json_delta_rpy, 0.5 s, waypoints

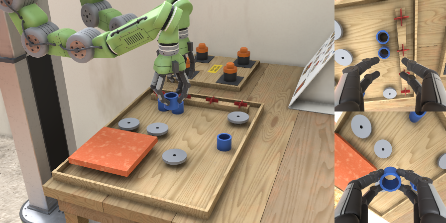R 614 -184 967, 0 0 -100, 68 73 0, 25, tips 19 -20 146, 18 21 146, -18 20 146, -18 -20 146. L 556 38 945, 0 1 -100, 15 99 1, 48, tips 18 32 147, 18 -32 146, -18 -32 146, -18 32 146. Base. Camera 1103 -1231 1515, -39 80 -46, 91 41 -5

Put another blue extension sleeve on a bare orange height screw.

{"right": {"position": {"x": 3.4, "y": -14.4, "z": 0.0}, "rotation": {"roll": 0.0, "pitch": -0.3, "yaw": -1.3}, "grip": 0.08, "thumb": {"thumb_x": -0.5, "thumb_y": 14.1, "thumb_z": -5.4}, "index": {"index_x": 0.0, "index_y": -21.7, "index_z": -8.5}, "middle": {"middle_x": 0.0, "middle_y": -22.5, "middle_z": -9.2}, "ring": {"ring_x": 0.0, "ring_y": 21.7, "ring_z": -8.9}}, "left": {"position": {"x": -8.7, "y": -19.9, "z": -49.5}, "rotation": {"roll": -0.1, "pitch": 0.1, "yaw": 7.2}, "grip": 0.39, "thumb": {"thumb_x": 0.0, "thumb_y": 0.0, "thumb_z": 0.1}, "index": {"index_x": 0.0, "index_y": -0.4, "index_z": 0.1}, "middle": {"middle_x": 0.0, "middle_y": -0.4, "middle_z": 0.1}, "ring": {"ring_x": 0.0, "ring_y": 0.4, "ring_z": 0.1}}}
